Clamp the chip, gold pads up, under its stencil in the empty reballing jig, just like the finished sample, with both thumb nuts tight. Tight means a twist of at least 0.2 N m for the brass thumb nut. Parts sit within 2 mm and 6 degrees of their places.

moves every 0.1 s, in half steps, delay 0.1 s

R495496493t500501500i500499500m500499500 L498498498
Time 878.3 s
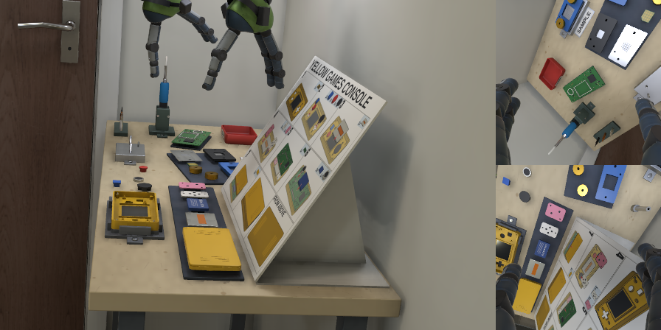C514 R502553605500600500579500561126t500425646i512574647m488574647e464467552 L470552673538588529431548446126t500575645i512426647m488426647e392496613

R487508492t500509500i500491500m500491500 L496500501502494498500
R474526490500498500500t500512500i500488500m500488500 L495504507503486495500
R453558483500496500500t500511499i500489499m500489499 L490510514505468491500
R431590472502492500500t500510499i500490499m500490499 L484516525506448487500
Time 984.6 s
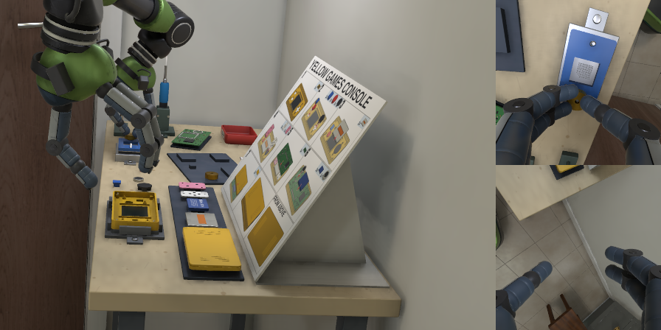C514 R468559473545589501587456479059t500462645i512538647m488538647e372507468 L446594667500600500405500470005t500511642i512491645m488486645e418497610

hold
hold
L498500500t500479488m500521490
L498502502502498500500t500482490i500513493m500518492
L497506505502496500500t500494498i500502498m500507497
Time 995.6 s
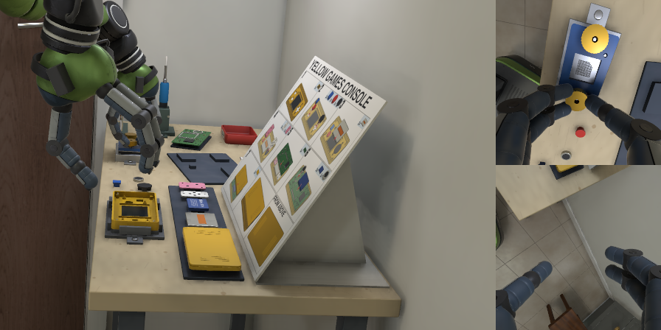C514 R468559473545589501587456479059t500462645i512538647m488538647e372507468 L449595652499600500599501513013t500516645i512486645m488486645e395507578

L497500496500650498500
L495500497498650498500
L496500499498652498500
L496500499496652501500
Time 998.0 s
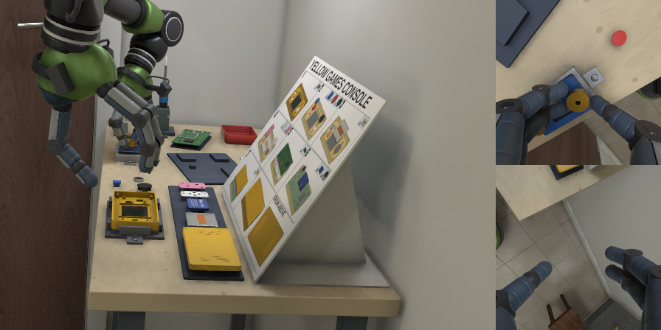C514 R468559473545589501587456479059t500462645i512538647m488538647e372507468 L449595651500600501464501407024t500521645i512480646m488481646e411502603

L500496498498350498500t500502501i500498501m500498501
L500498498500350498500
L500498498500350498500
L500498498500350498500
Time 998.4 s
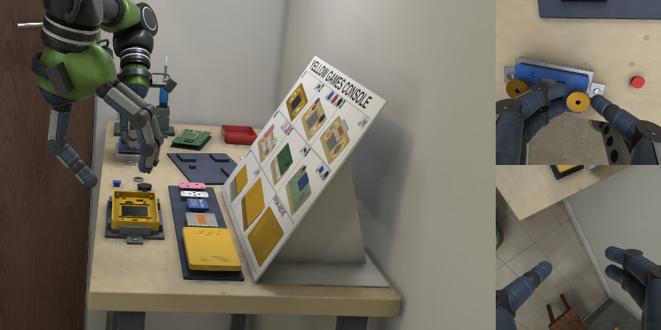C514 R468559473545589501587456479059t500462645i512538647m488538647e372507468 L449595652499600501543501410028t500523646i512478647m488478647e405504597

L500496498500350498500
L500496498500350498500
L498498498502350498500
L498498500502350498500
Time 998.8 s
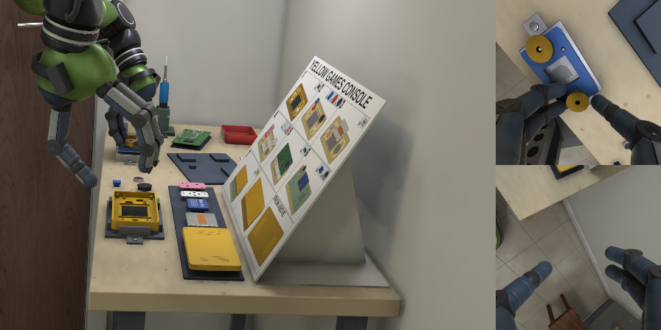C514 R468559473545589501587456479059t500462645i512538647m488538647e372507468 L449595652498600499595501469028t500523646i512478647m488478647e398507585

L498498500502354498500t500494500i500505500m500505500
L498498500504364497500
L498498500504378497500t500494500i500505500m500506500
L498498502506416497500t500498499i500501499m500501499
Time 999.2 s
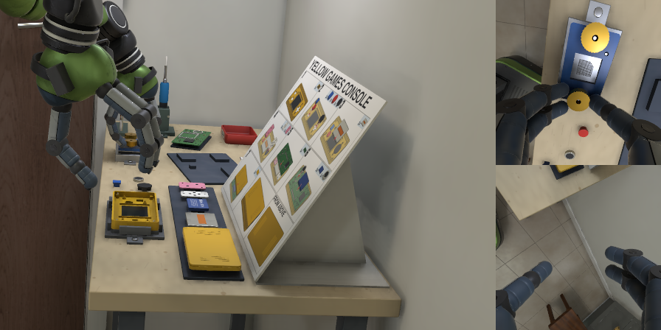C514 R468559473545589501587456479059t500462645i512538647m488538647e372507468 L449595651499600498590502543020t500519646i512482647m488483647e393507575

L498498502504482499500t500492497i500504498m500504498
L498498502504542499500t500486493i500509496m500509496
L498498500502590500500t500481491i500513495m500512495
L498498500502622500500
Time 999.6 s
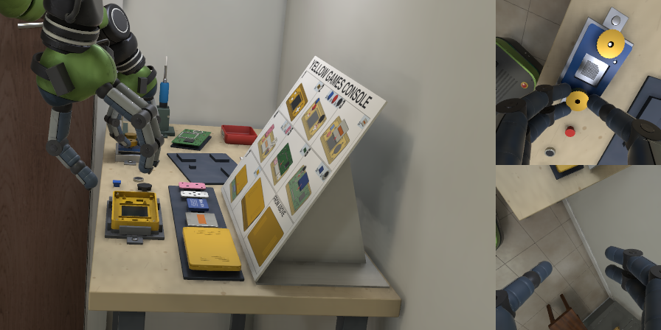C514 R468559473545589501587456479059t500462645i512538647m488538647e372507468 L449595652499600499592501540015t500517644i512484645m488486645e393507575

L498498498502640498500t500483493i500513496
L498496498502650498500
L498496498500652498500
L498496498498654498500i500513495
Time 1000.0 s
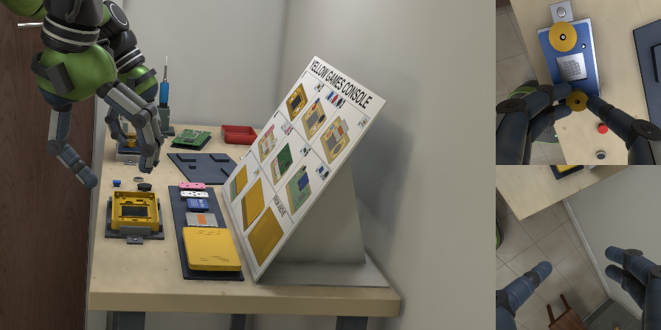C514 R468559473545589501587456479059t500462645i512538647m488538647e372507468 L449595651499600501594501466014t500517644i512484646m488487645e398507585

L496496499498654498500
L496496499498654498500
L496496499498652500500
L496496499498652500500
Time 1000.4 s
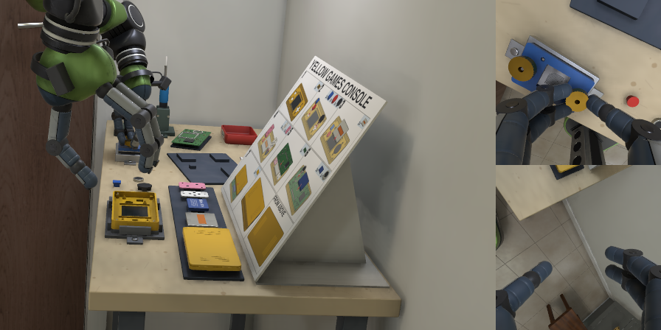C514 R468559473545589501587456479059t500462645i512538647m488538647e372507468 L449595651500600502540502408014t500516644i512484646m488487645e404504597

L496496499496652503500
L496496499496654503500
L496496501496654503500
L496496499498652502500
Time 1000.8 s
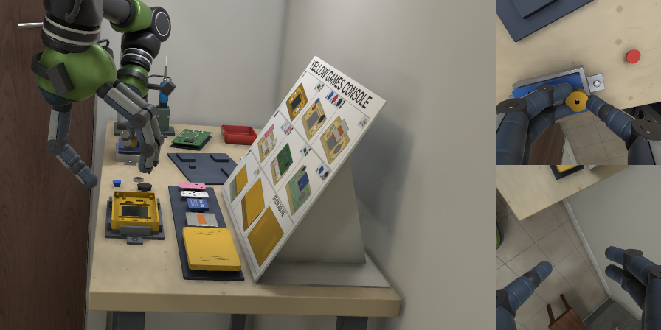C514 R468559473545589501587456479059t500462645i512538647m488538647e372507468 L448595651501600501460501408014t500516644i512484646m488487645e411502602

L496496501498650502500
L496496501500650502500
L496496501501650504500
L498496500501650504500t500485494m500509497
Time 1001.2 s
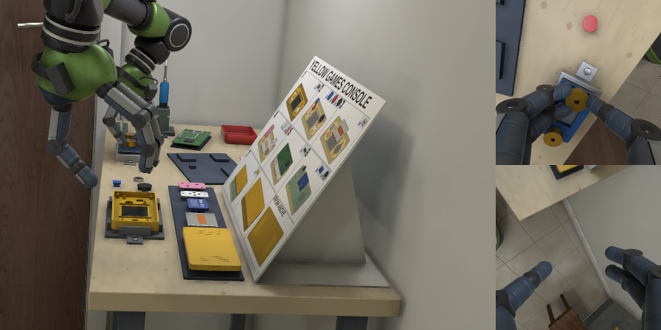C514 R468559473545589501587456479059t500462645i512538647m488538647e372507468 L448595652501600500406501466013t500516644i512484646m488487645e413503598

L496496499501594504500t500493498i500506498m500505499
L497496496500506502500t500501500i500500501m500500499
L497498496500426500500t500502500i500499500m500499500
L497498496500378500500t500503500i500498500m500498500
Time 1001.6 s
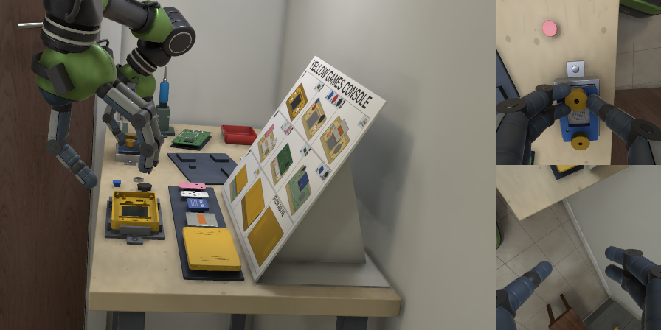C514 R468559473545589501587456479059t500462645i512538647m488538647e372507468 L448595652501600501401501490018t500518645i512483647m488485645e412503596

L497498496498358500500i500497500m500498500
L497498496498352500500i500498499
L497496496498352500500t500501499
L497496496498350500500t500501500i500499500m500498500
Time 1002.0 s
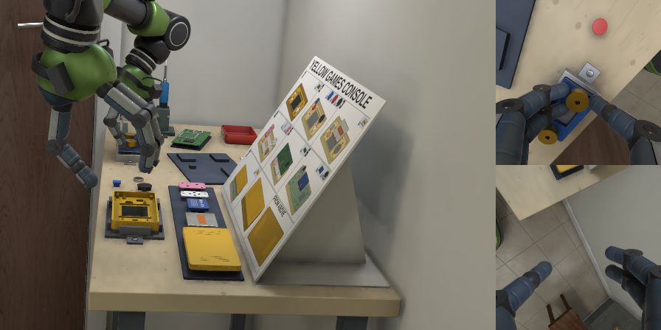C514 R468559474545589501587456479059t500462645i512538647m488538647e372507468 L449595652500600501436501423021t500520644i512481646m488483645e413502602

L497496496498350500500
L498498498498350498500
L500498498498350498500t500501501i500499501m500498501
L500498498498350498500t500502501m500498501
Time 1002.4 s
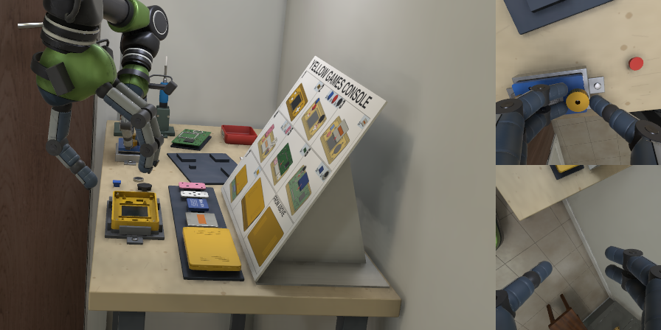C514 R468559473545589501587456479059t500462645i512538647m488538647e372507468 L449595652500600501512501401024t500521645i512479646m488481646e407503601

L500496498498350498500m500498501
L500496498500350498500i500499500m500498500
L500498498500350498500
L498498498500350498500m500499500
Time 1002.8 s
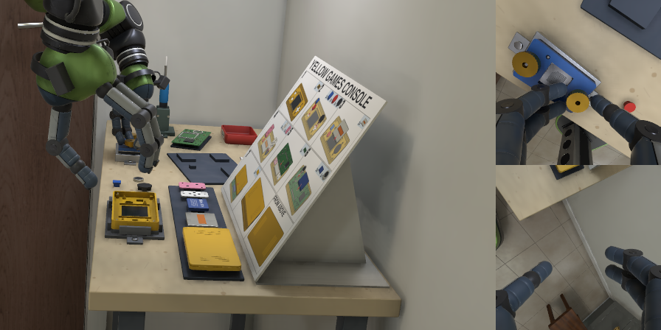C514 R468559473545589501587456479059t500462645i512538647m488538647e372507468 L449595652499600500580501440027t500523645i512478647m488479646e400506591

L498498498502350498500
L498498500502350498500t500499500i500501500
L499496506504358497500t500499500i500505500m500504500
L496498503504370497500
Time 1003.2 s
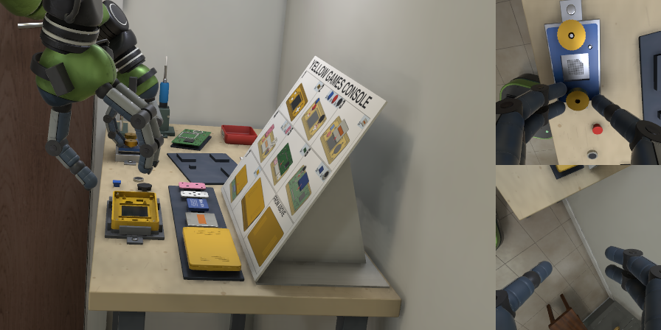C514 R468559473545589501587456479059t500462645i512538647m488538647e372507468 L449595652499600498599501517027t500523646i512480647m488479646e395507579

L498498502504384499500i500505500m500504500
L500498502504416499500i500504500m500504500
L502498502504450497500t500496499i500502500m500501500
Lt500488496i500507497m500506498
